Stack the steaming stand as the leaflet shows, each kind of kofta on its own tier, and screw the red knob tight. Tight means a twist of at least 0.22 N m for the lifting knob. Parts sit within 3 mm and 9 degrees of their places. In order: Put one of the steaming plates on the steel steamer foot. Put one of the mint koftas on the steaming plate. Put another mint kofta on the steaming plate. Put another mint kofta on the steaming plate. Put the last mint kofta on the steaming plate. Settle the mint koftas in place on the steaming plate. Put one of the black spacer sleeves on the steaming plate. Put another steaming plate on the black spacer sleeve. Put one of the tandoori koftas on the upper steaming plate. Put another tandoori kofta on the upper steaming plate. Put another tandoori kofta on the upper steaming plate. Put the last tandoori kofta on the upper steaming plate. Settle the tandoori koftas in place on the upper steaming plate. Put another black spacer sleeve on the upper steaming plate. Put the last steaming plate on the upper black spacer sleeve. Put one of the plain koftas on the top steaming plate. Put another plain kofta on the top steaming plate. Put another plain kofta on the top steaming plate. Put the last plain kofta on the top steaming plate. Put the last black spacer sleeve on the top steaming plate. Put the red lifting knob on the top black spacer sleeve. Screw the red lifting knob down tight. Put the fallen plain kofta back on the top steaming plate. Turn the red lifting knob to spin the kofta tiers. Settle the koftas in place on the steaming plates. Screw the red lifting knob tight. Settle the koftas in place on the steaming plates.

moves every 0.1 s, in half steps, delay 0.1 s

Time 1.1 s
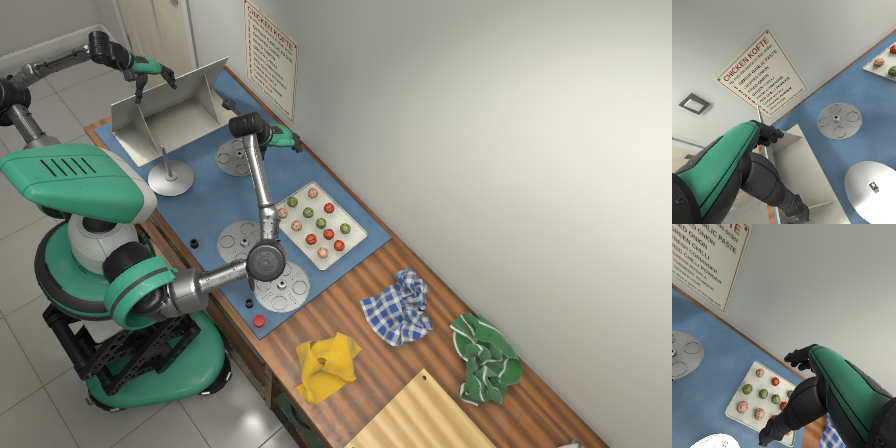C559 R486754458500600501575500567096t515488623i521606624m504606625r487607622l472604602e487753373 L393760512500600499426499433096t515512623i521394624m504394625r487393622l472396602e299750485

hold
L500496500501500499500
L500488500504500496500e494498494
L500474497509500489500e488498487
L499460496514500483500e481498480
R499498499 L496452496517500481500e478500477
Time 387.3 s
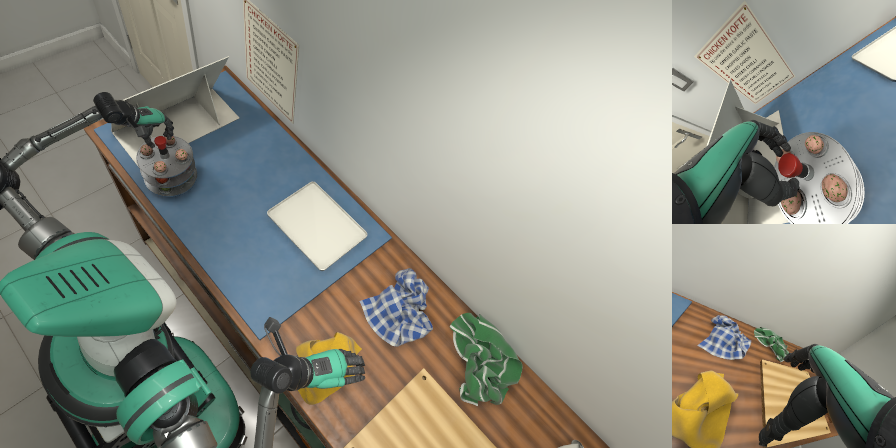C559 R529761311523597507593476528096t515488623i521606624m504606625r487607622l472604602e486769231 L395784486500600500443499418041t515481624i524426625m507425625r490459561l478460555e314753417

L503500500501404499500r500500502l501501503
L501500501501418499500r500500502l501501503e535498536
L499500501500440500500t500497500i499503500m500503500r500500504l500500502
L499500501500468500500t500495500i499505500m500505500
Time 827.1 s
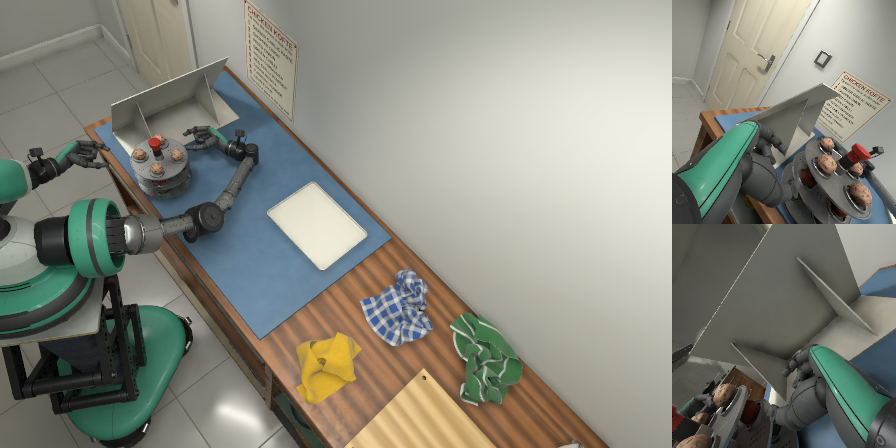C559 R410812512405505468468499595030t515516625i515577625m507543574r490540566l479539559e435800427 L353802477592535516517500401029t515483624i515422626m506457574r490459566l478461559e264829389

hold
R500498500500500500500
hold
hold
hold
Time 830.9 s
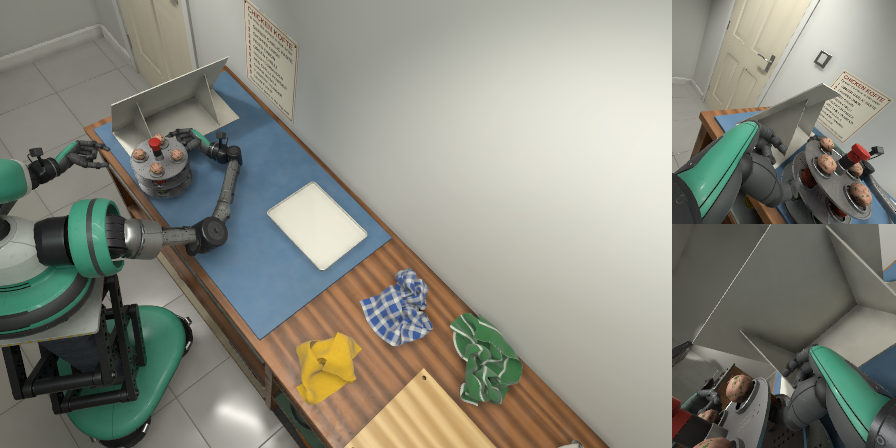C559 R396811506405507469468499595030t515516625i515577625m507543574r490540566l479539559e440805415 L353802477592535516517500401029t515483624i515422626m506457574r490459566l478461559e264829389

hold
R503500500
hold
R503498500
hold
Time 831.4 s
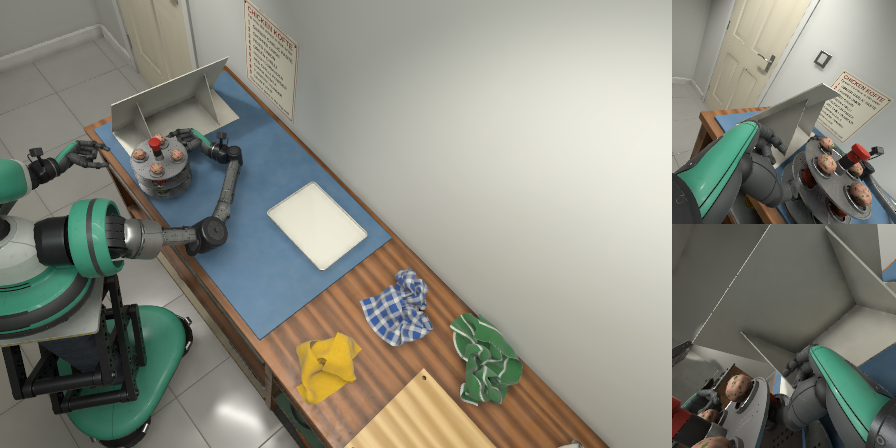C559 R396811506405507468468499595030t515516625i515577625m507543574r490540566l479539559e439805415 L353802477592535516517500401029t515483624i515422626m506457574r490459566l478461559e264829389

R503498500
R503498500
R506498500
R514498503
R524500505
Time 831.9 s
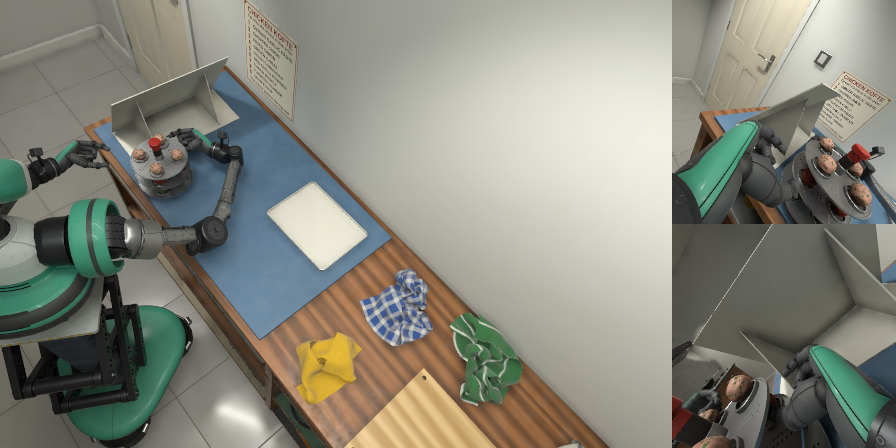C559 R397811506405507468468499595030t515516625i515577625m507543574r490540566l479539559e440804415 L353802477592535516517500401029t515483624i515422626m506457574r490459566l478461559e264829389

R529500511
R531502512499500501500
R531502515
R531504515
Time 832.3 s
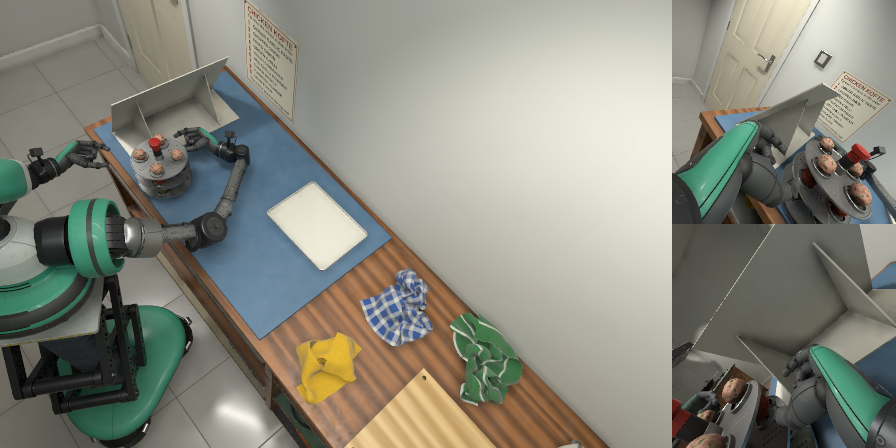C559 R403811508405506469468500595030t515516625i515577625m507543574r490540566l479539559e439803418 L353802477592535516517500401029t515483624i515422626m506457574r490459566l478461559e264829389

R531504518500500503500
R531506518
R528506518500500503500
R524504516499500501500
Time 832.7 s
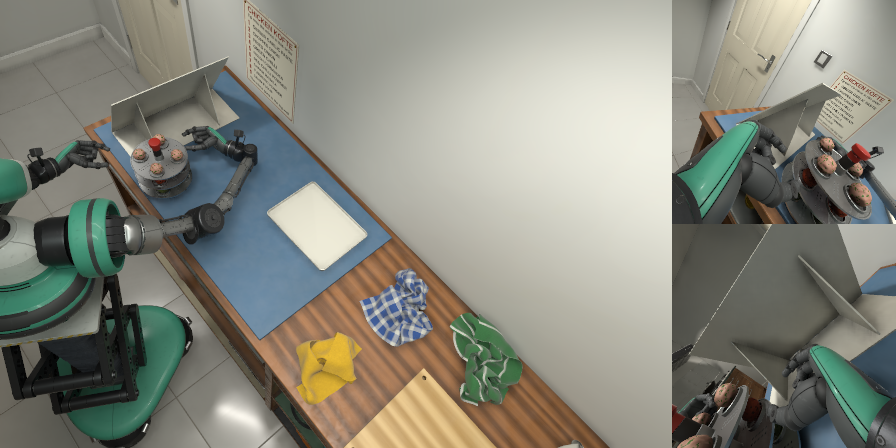C559 R409812512405505469468499595030t515516625i515577625m507543574r490540566l479539559e436801425 L353802477592535516517500401029t515483624i515422626m506457574r490459566l478461559e264829389

R514502509
hold
hold
R500498500
hold
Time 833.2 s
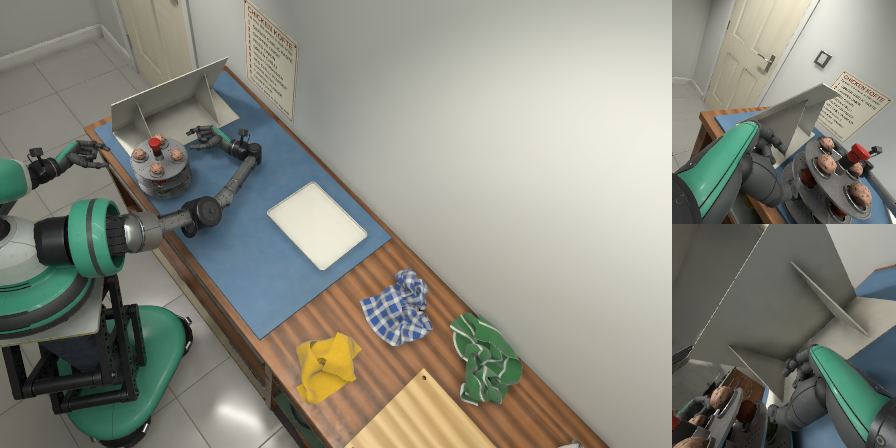C559 R412813513405504468468500595030t515516625i515577625m507543574r490540566l479539559e434798430 L353801477592535516517500401029t515483624i515422626m506457574r490459566l478461559e264829389

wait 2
R500496500 L500498500
Re510510493 L500496500e504510507
Re516522488 Le508522514
R499500499e520536486 L500500497e509534521
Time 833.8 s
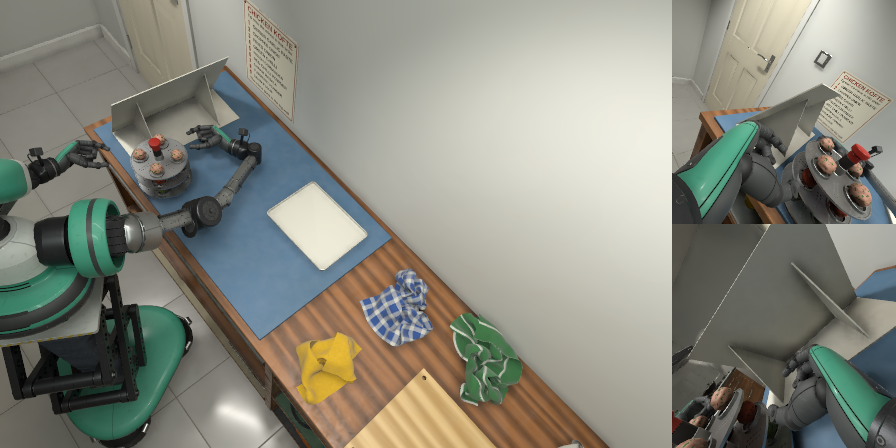C559 R412812513405504468468500595030t515516625i515577625m507543574r490540566l479539559e434799430 L353801477592535516517500401029t515483624i515422626m506457574r490459566l478461559e265829390

Re520538486 Le508536526
R500498500e519536488 L501498499500500500500e508536528
R500498500e517532492 L500498500e509532527
R500500500e513526493 Le508528523
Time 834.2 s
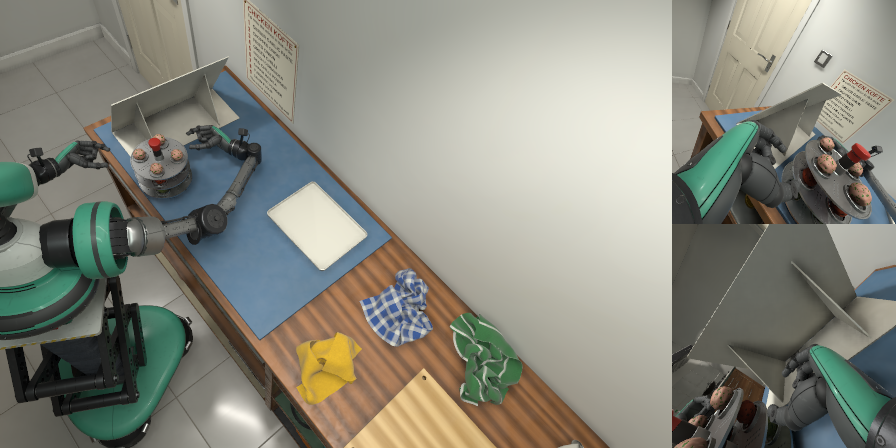C559 R412813513405504468468500595030t515516625i515577625m507543574r490540566l479539559e438806427 L353802477592535516517500401029t515483624i515422626m506457574r490459566l478461559e266836394

R500500500e507518496 L500500500
Re504508499
hold
L500500497
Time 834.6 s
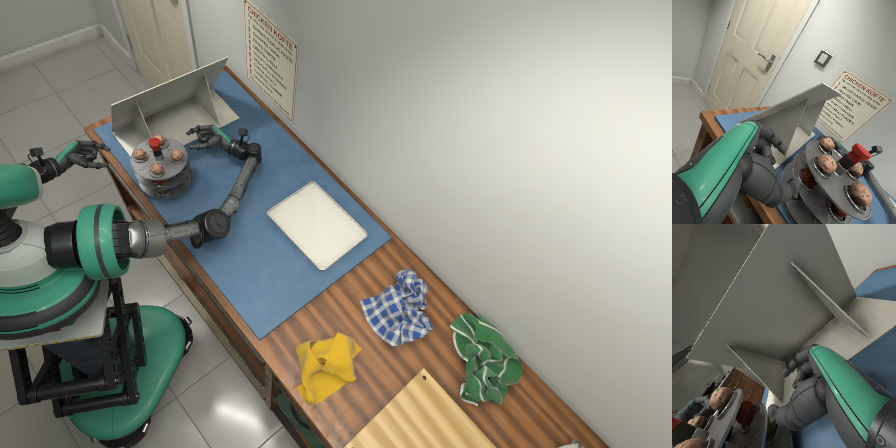C559 R412813514405504468468500595030t515516625i515577625m507543574r490540566l479539559e440810426 L353801477592535516517500401029t515483624i515422626m506457574r490459566l478461559e267840398

hold
hold
hold
hold
Re510486499
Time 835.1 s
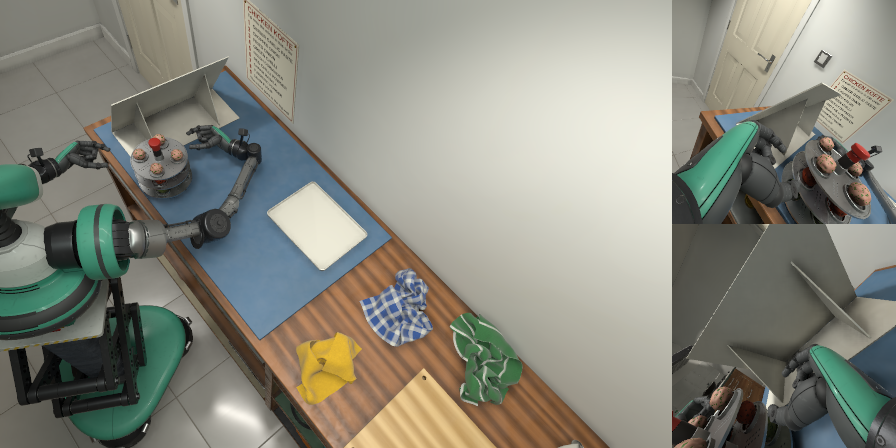C559 R412813513405504468468500595030t515516625i515577625m507543574r490540566l479539559e440810426 L353801477592535516517500401029t515483624i515422626m506457574r490459566l478461559e267840397

Re516476496
Re517474498
hold
hold
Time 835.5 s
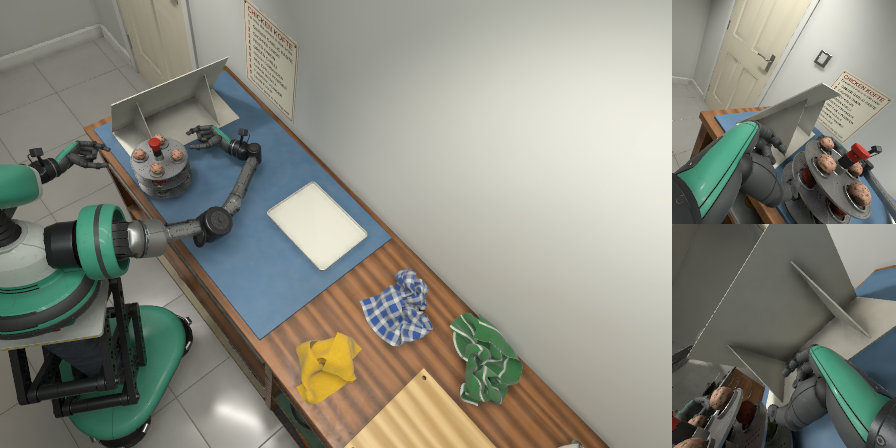C559 R412813513405504468468500595030t515516625i515577625m507543574r490540566l479539559e442806426 L353801477592535516517500401029t515483624i515422626m506457574r490459566l478461559e267840397

hold
R492498494503496500500
R486498488504490499500
R479496484507486499500
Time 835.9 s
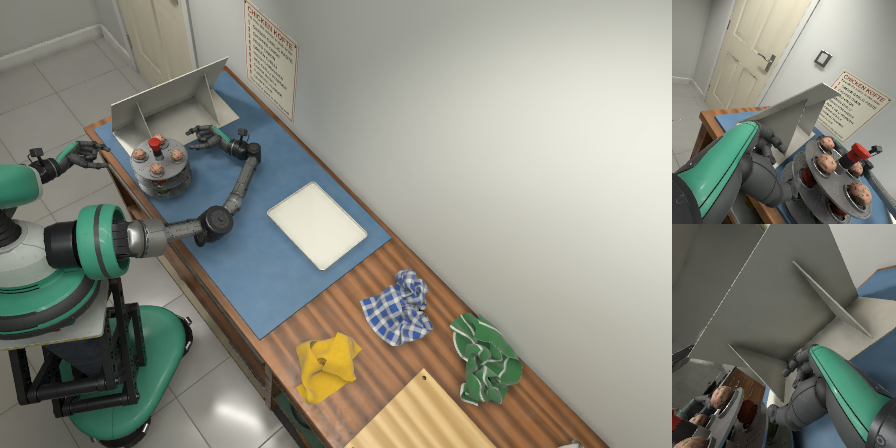C559 R411812513406504467467498594030t515516625i515577625m507543574r490540566l479539559e443806426 L353802477592535516517500401029t515483624i515422626m506457574r490459566l478461559e267840397

R478496485507486499500e489510508
R476494484509484497500e489512508
R476496484509484497500e490506510
R476494484509484497500
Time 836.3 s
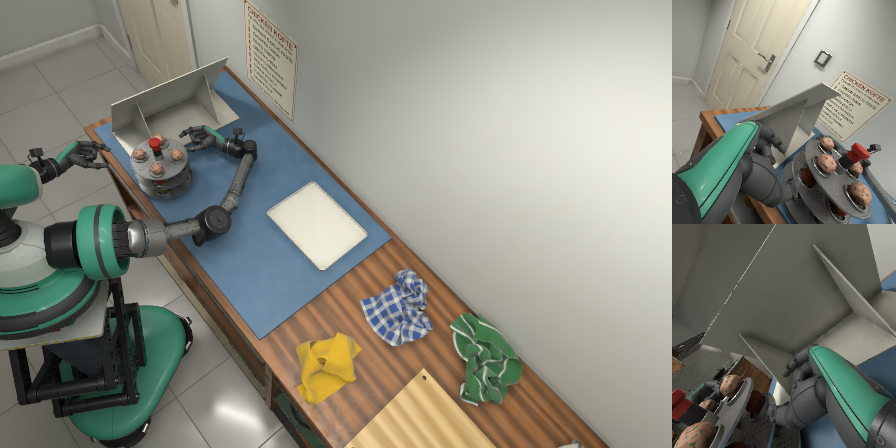C559 R407812509410508457457494590030t515516625i515577625m507543574r490540566l479539559e441807427 L353802477592535516517500401029t515483624i515422626m506457574r490459566l478461559e267840397

R476494484507484499500
R479496484507486499500
R482496487506488500500
R489498491
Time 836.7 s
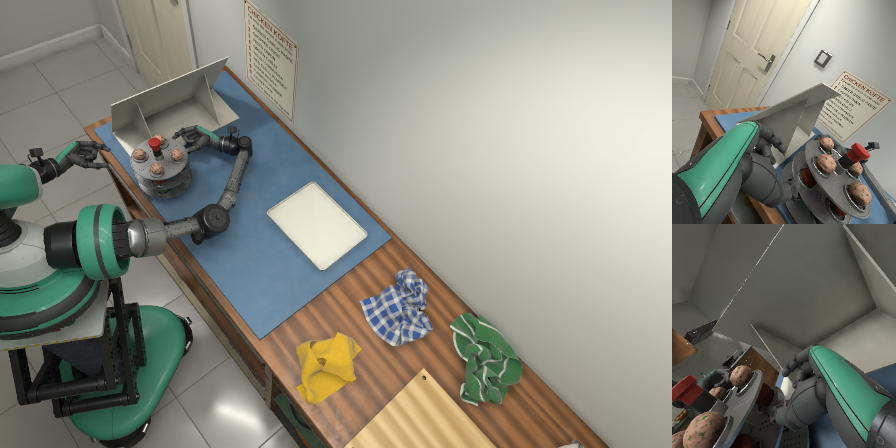C559 R402811506415511449448490585030t515516625i515577625m507543574r490540566l479539559e440808429 L353802477592535516517500401029t515483624i515422626m506457574r490459566l478461559e267840397

hold
hold
hold
hold
R496500498501498499500
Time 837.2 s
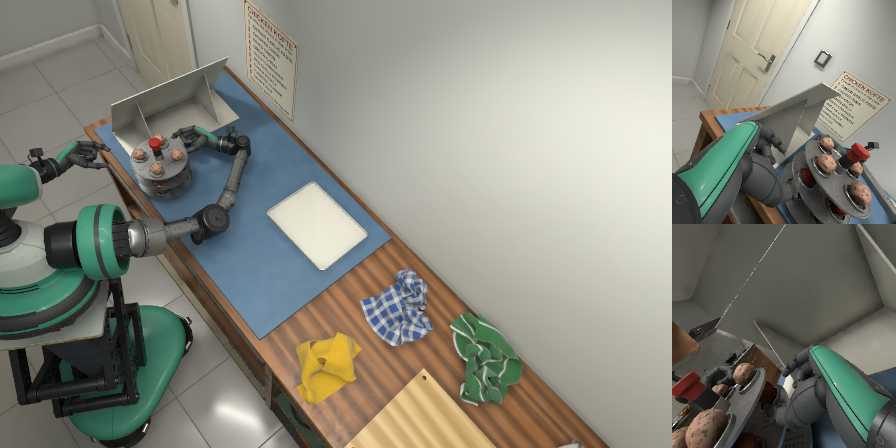C559 R401811505416512448446490584030t515516625i515577625m507543574r490540566l479539559e439808429 L353802477592535516517500401029t515483624i515422626m506457574r490459566l478461559e267840397

R492500497501496499500
R490500496501494499500
R490498496501494499500
R492498497501494499500
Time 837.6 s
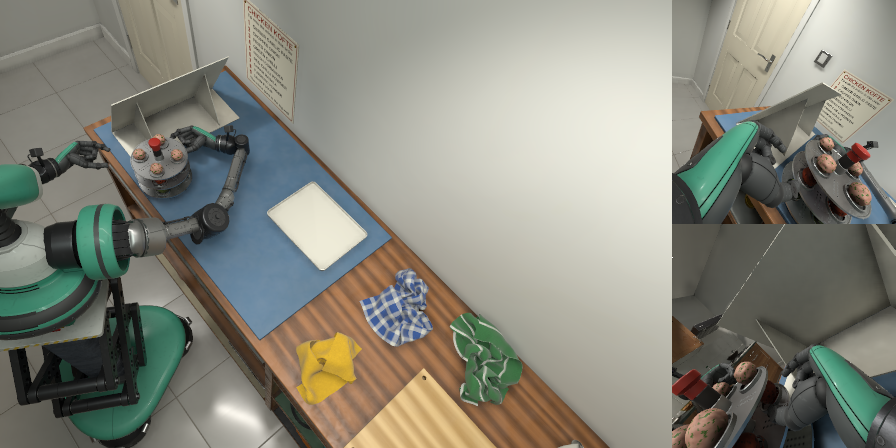C559 R400811504417513445444489582030t515516625i515577625m507543574r490540566l479539559e439808429 L353802477592535516517500401029t515483624i515422626m506457574r490459566l478461559e267840397

R490498496501494499500
R490500496501494499500
R490500496501494499500
R492498497501494499500
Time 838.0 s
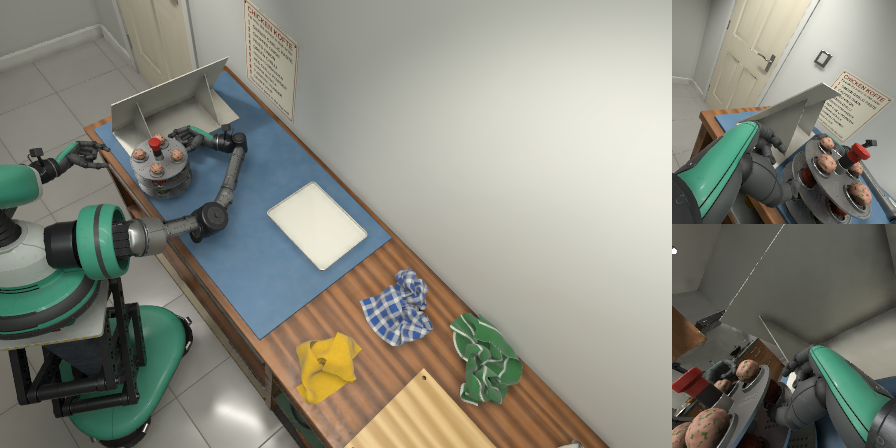C559 R398811503420514442440489580030t515516625i515577625m507543574r490540566l479539559e438808430 L353802477592535516517500401029t515483624i515422626m506457574r490459566l478461559e267840397

R490498496500494497500
R490500496500494497500
R490500496501494499500
R493498496501494499500
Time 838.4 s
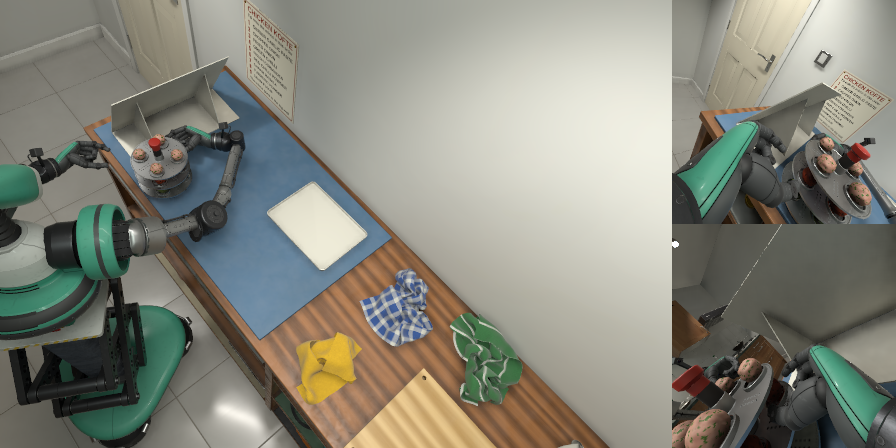C559 R396811503423516439437490577030t515516625i515577625m507543574r490540566l479539559e437808432 L353802477592535516517500401029t515483624i515422626m506457574r490459566l478461559e267840397

R493498496501494499500
R493498496500494500500
R490500496500494500500
R490500496500494500500
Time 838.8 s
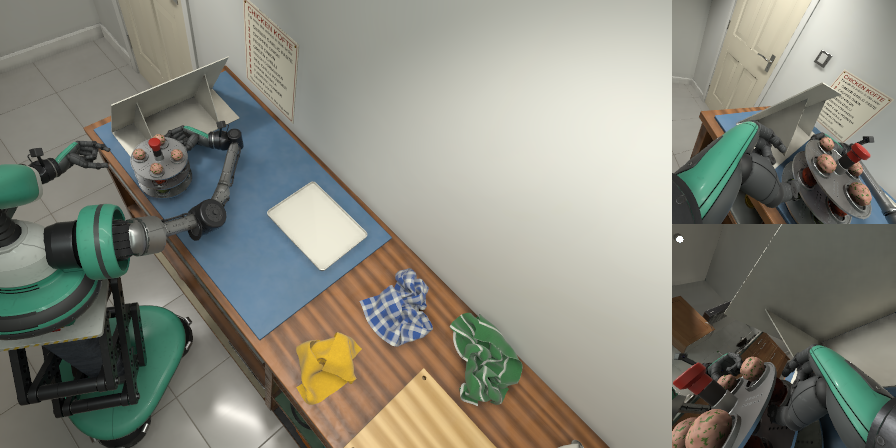C559 R395811502425516436434489574030t515516625i515577625m507543574r490540566l479539559e436808433 L353802477592535516517500401029t515483624i515422626m506457574r490459566l478461559e267840397

R492500494501494499500
R493500496501494499500
R493498496500494500500
R492498494500494500500
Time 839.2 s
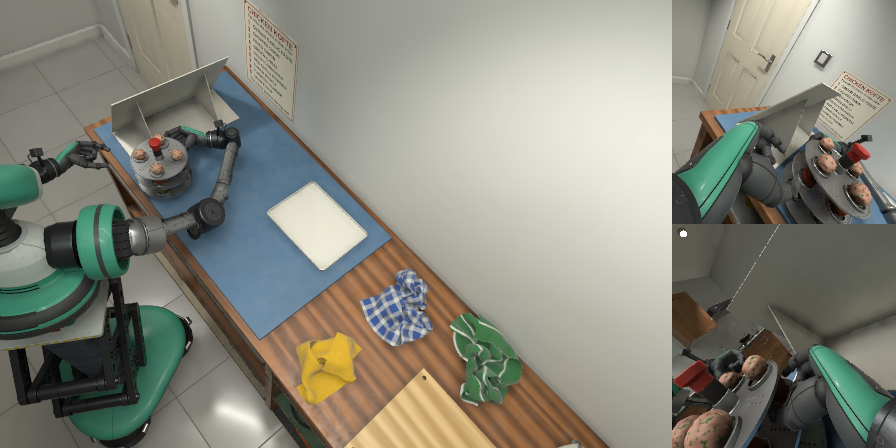C559 R393811501428517433431489571030t515516625i515577625m507543574r490540566l479539559e435808434 L353802477592535516517500401029t515483624i515422626m506457574r490459566l478461559e267840397

R493498496500494500500
hold
R499500499
hold
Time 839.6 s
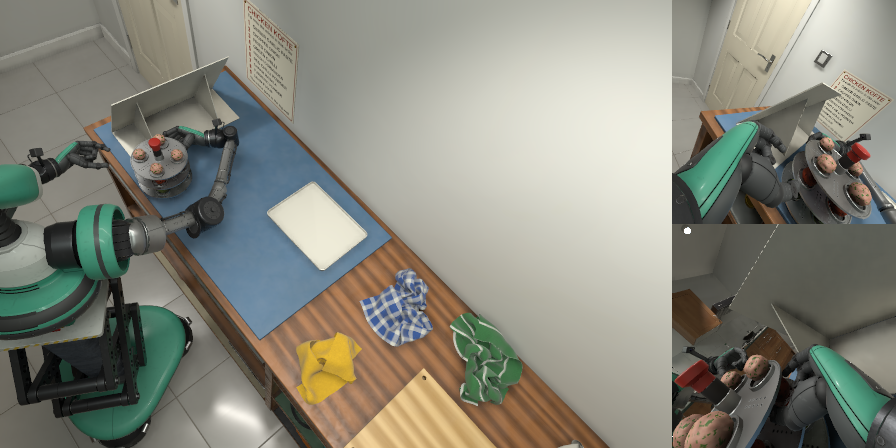C559 R392811500430517430428489569030t515516625i515577625m507543574r490540566l479539559e434808435 L353802477592535516517500401029t515483624i515422626m506457574r490459566l478461559e267840397

hold
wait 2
R497498500
hold
hold
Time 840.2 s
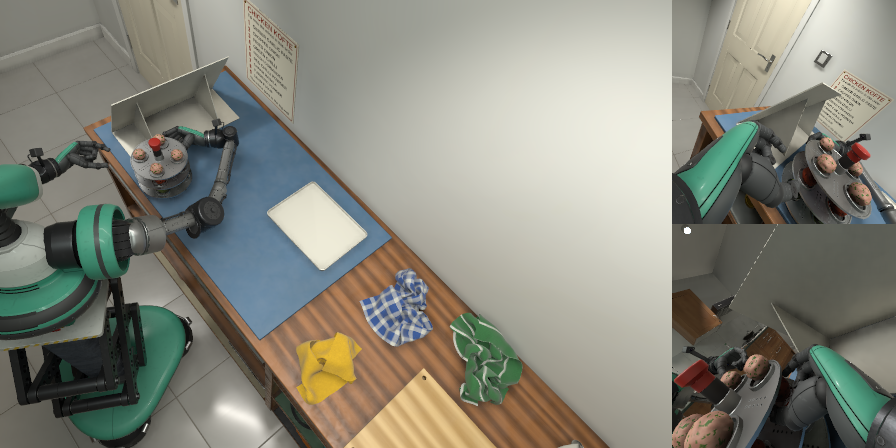C559 R392811500430517430428489569030t515516625i515577625m507543574r490540566l479539559e434808435 L353802477592535516517500401029t515483624i515422626m506457574r490459566l478461559e267840397

R500500500
Rt500506500i500495500
hold
Rt500506500i500495500
Rt500505500i500495500
Rt500505500i500495500
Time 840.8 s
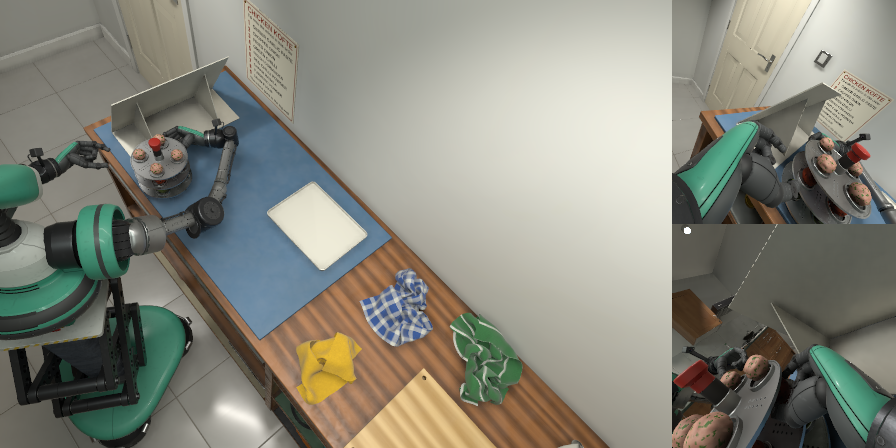C559 R392811500430517430428489569022t515521625i515573625m507543574r490540566l479539559e434808435 L353802477592535516517500401029t515483624i515422626m506457574r490459566l478461559e267840397

Rt500502499i501498499
Rm500500499r500500499l500500499
Rr500500498
Rm500500498l500500498
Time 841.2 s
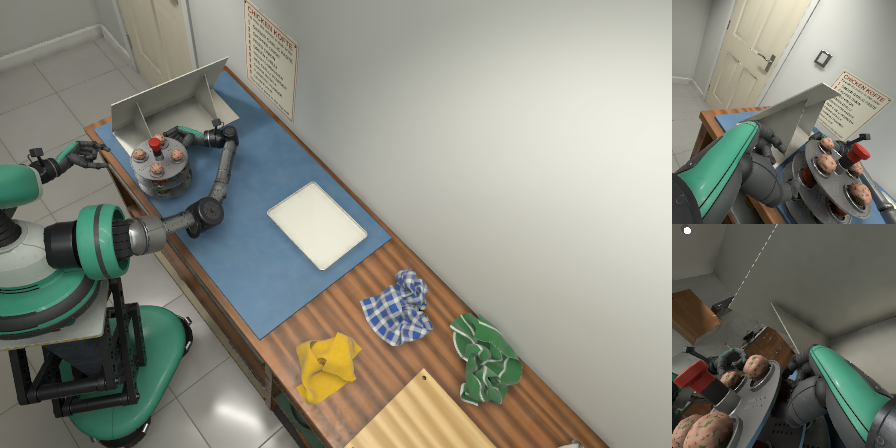C559 R392811500430517430428489569021t515522624i515572625m507543574r490540566l479539559e434808435 L353802477592535516517500401029t515483624i515422626m506457574r490459566l478461559e267840397

hold
hold
hold
hold
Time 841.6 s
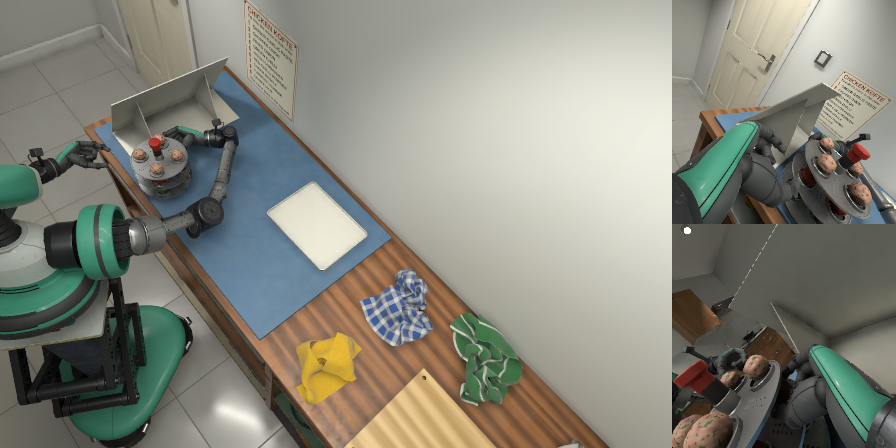C559 R392811500430517430428489569021t515522624i516572625m507543572r490540564l479539557e434808435 L353802477592535516517500401029t515483624i515422626m506457574r490459566l478461559e267840397

hold
hold
hold
hold
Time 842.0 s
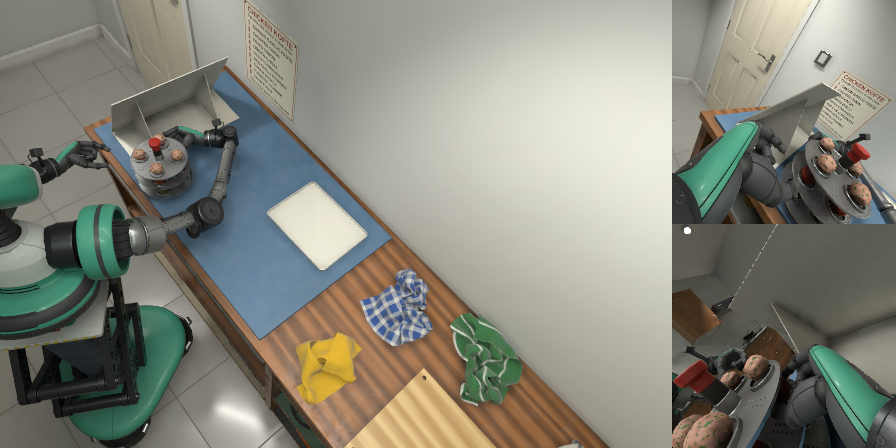C559 R392811500430517430428489569021t515522624i516572625m507543572r490540564l479539557e434808435 L353802477592535516517500401029t515483624i515422626m506457574r490459566l478461559e267840397

hold
hold
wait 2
R500498497
hold
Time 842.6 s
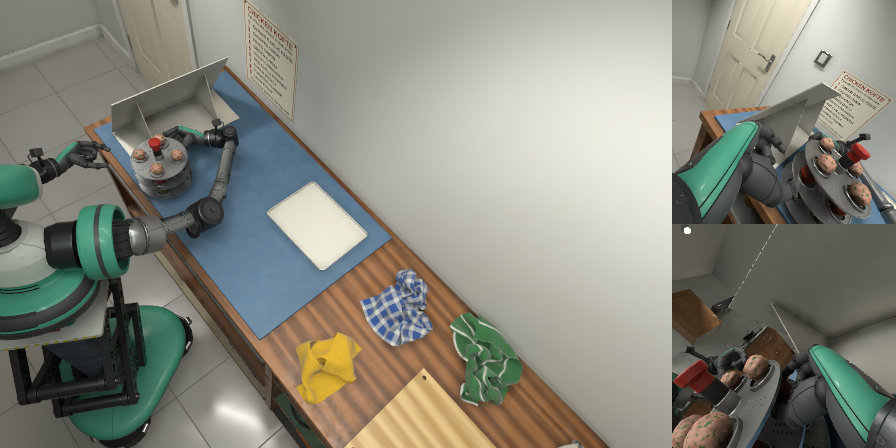C559 R392811500430517430428489569021t515522624i516572625m507543572r490540564l479539557e434808435 L353802477592535516517500401029t515483624i515422626m506457574r490459566l478461559e267840397

R500498497
R500500497
R500500497
R500498497
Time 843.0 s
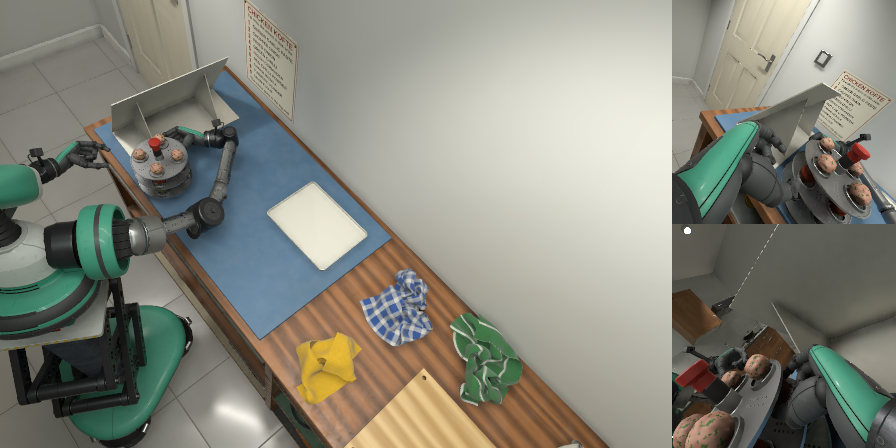C559 R392811499430517430428490569021t515522624i516572625m507543572r490540564l479539557e435808434 L353802477592535516517500401029t515483624i515422626m506457574r490459566l478461559e267840397

R500498497t501502500i499498500r500500499
hold
hold
hold
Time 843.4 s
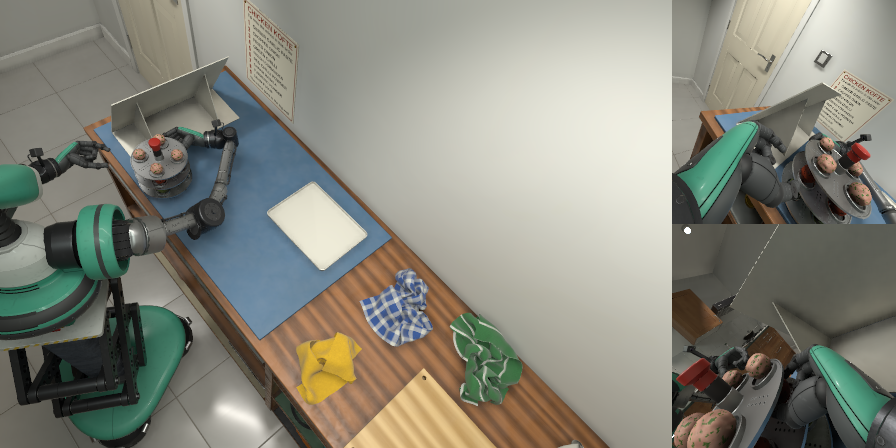C559 R392811499430517430428489569021t516522624i515572625m507543572r490540563l479539557e435808434 L353802477592535516517500401029t515483624i515422626m506457574r490459566l478461559e267840397

hold
hold
hold
hold
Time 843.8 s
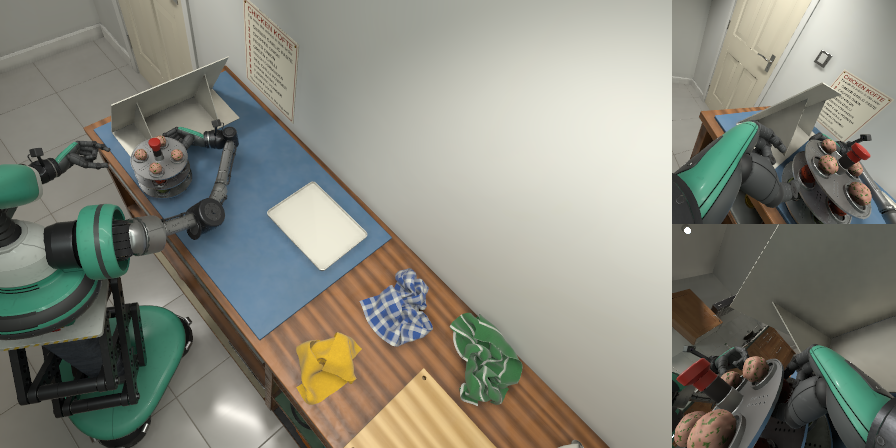C559 R392811499430517430428489569021t516522624i515572625m507543572r490540563l479539557e435808434 L353802477592535516517500401029t515483624i515422626m506457574r490459566l478461559e267840397

Rt500502500
hold
hold
hold
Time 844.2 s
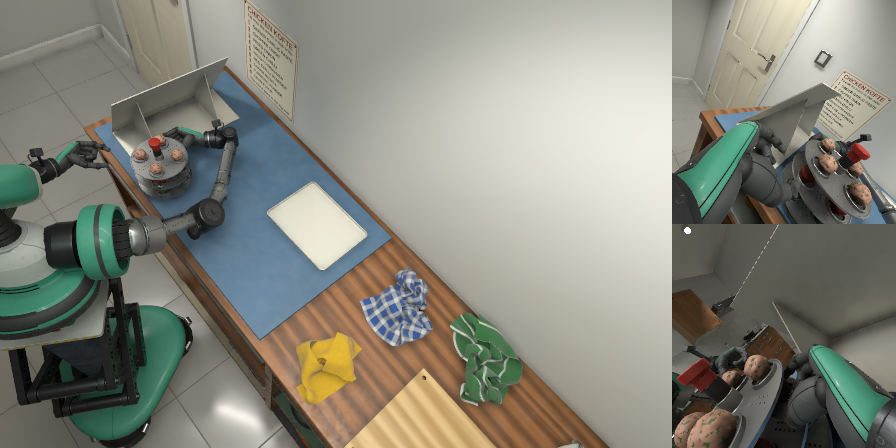C559 R392811499430517430428489569021t516522624i515572625m507543572r490540563l479539557e435808434 L353802477592535516517500401029t515483624i515422626m506457574r490459566l478461559e267840397

hold
hold
hold
hold
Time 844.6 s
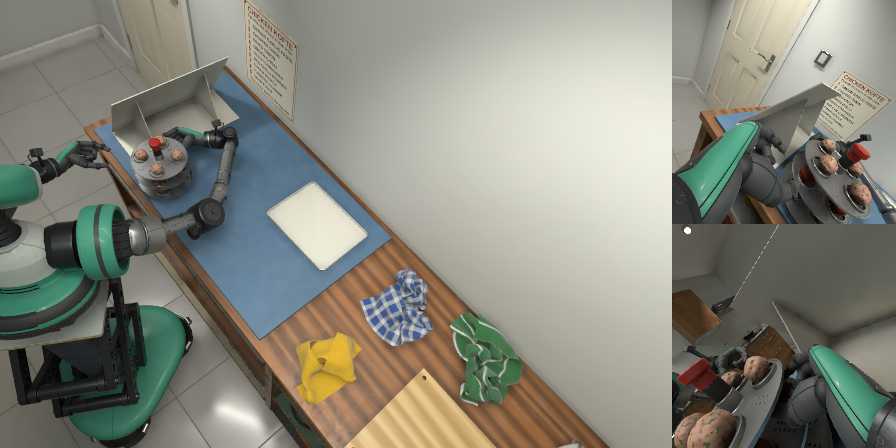C559 R392811499430517430428489569021t516522625i515572625m507543572r490540563l479539557e435808434 L353802477592535516517500401029t515483624i515422626m506457574r490459566l478461559e267840397

Ri501499500
Rt500501500i500499500
Rt500499500i500501500
Rt500498500
Rt500497500i500502500
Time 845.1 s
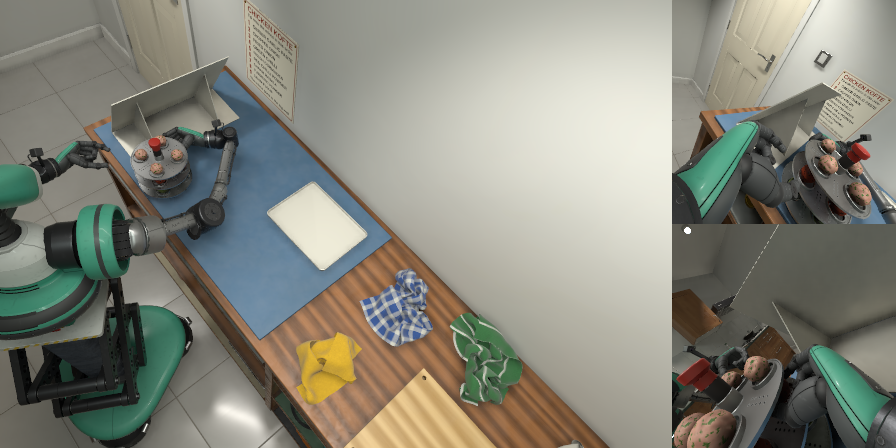C559 R392811499430517430428489569021t516522625i515572625m507543572r490540563l479539557e435808434 L353802477592535516517500401029t515483624i515422626m506457574r490459566l478461559e267840397

Rt500497500i500503500
Rt500496500i500504500m500500501r500500501l500500501
Rm500500502r500500502l500500502
hold
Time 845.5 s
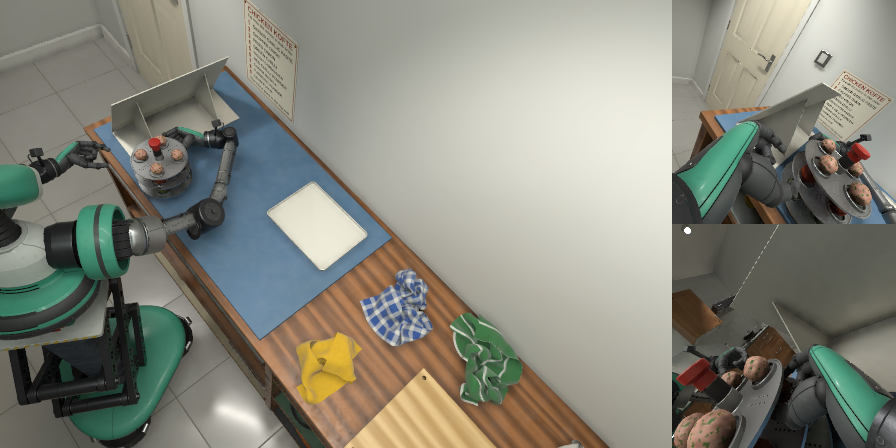C559 R392811499430517430428489569026t515518625i515576625m507543572r490540563l479539557e435808434 L353802477592535516517500401029t515483624i515422626m506457574r490459566l478461559e267840397

Rr500500502
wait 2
R504500502500504500500
R510500504500506500500
R513500507500510500500m499500501
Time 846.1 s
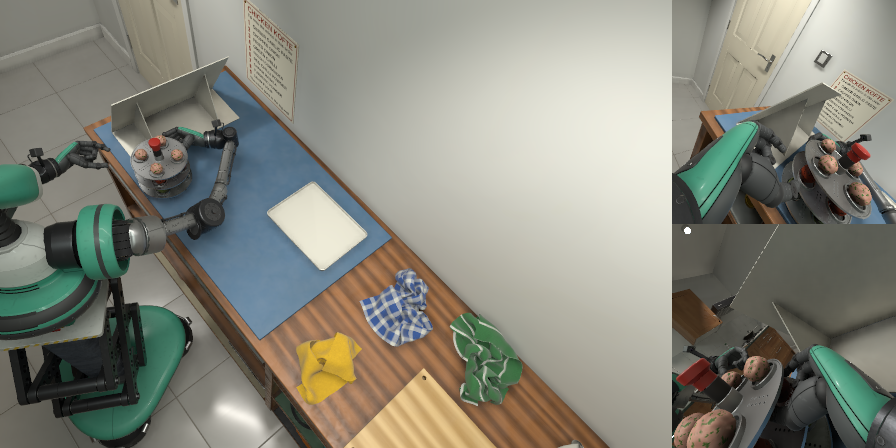C559 R392811499430517431429489570029t515516625i515577625m507543574r490540566l478539559e435808434 L353802477592535516517500401029t515483624i515422626m506457574r490459566l478461559e267840397

R513500507500510500500
R513500507499510501500
R514498506499510501500
R514500506499510501500
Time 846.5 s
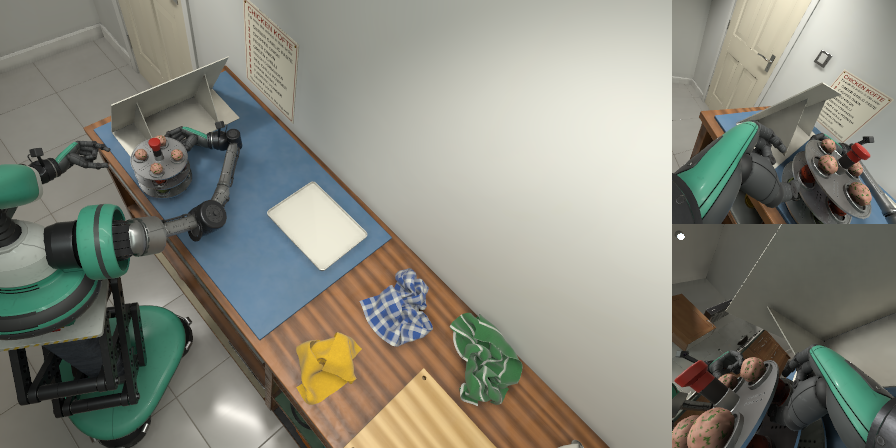C559 R395811501425517436434489574029t515516625i515577625m506543574r490540566l478539559e436808432 L353802477592535516517500401029t515483624i515422626m506457574r490459566l478461559e267840397

R514500506499510501500
R514500506498510504500
R515500505497510503500
R514500506497510503500
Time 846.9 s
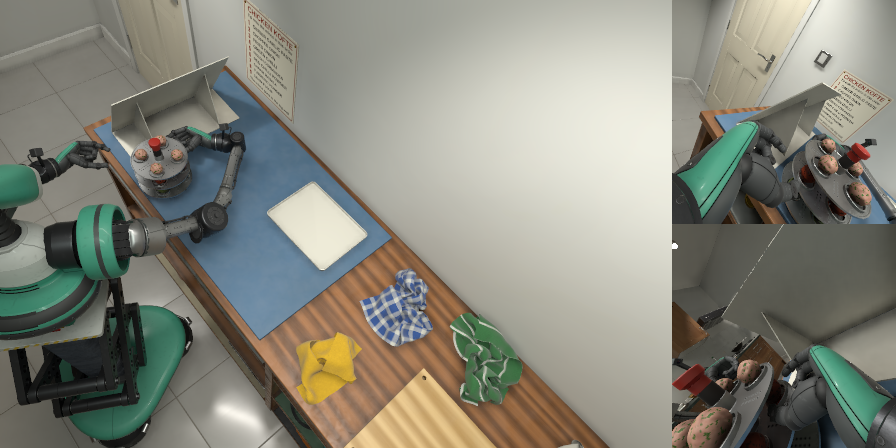C559 R397811502421515441439489579029t515516625i515577625m506543574r490540566l478539559e438808430 L353802477592535516517500401029t515483624i515422626m506457574r490459566l478461559e267840397

R515500507499510501500
R515502507497510503500
R517500509496510501500
R515500510496510501500
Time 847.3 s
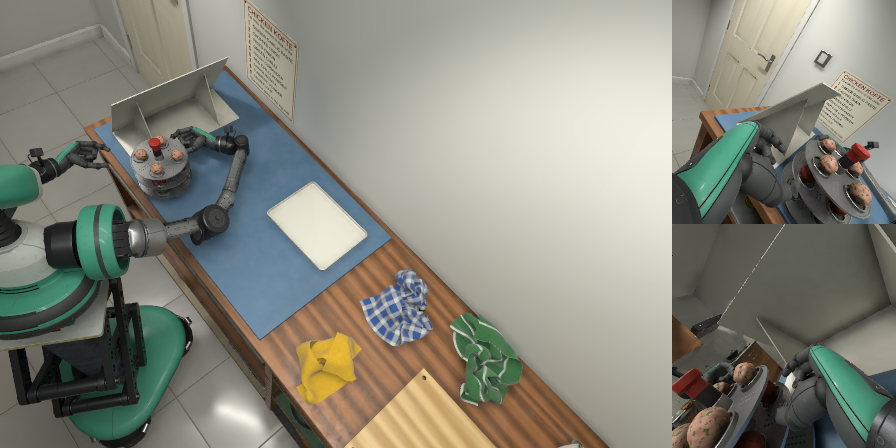C559 R400811504417512446445490583029t515516625i515577625m506543574r490540566l478539559e439809428 L353802477592535516517500401029t515483624i515422626m506457574r490459566l478461559e267840397

R515500510496510501500
R514502509496510501500
R514502509496510501500
R514502509496508501500
